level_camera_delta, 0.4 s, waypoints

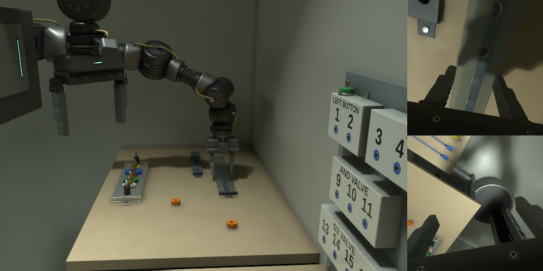R -197 161 670, 0 100 0, -64 0 -77, 110. L 64 478 1264, 0 100 1, 100 0 7, 54. Base. Camera 517, 0 27 96, 100 0 0

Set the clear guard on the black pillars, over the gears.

R499499501500500500500 L338452491500501500490 B500500500
